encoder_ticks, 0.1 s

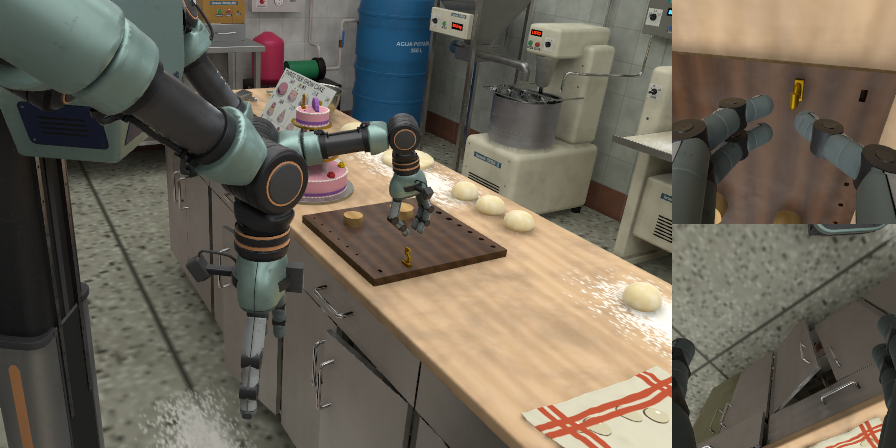R joints -28 118 131 -89 51 137, 360 -359 266, 0 0 -100, 0 100 0, 126, tips 0 -75 146, 12 74 147, -12 74 147. L joints 24 16 78 9 -92 28, 584 377 123, 18 11 -98, -83 -52 -21, 15, tips 0 16 145, 12 -16 147, -12 -16 147. Torso joints 928. Base. Camera 461 -965 727, -4 91 -41, 100 7 6
1734,3395,3534,1040,2631,3609,126,0,-75,146,12,74,147,-12,74,147,2326,2228,2940,2150,1000,2365,15,0,16,145,12,-16,147,-12,-16,147,928,0,0,2048

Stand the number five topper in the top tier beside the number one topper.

1732,3403,3533,1044,2624,3610,126,0,-75,146,12,74,147,-12,74,147,2323,2229,2920,2151,1022,2362,15,0,16,145,12,-16,147,-12,-16,147,928,0,0,2048
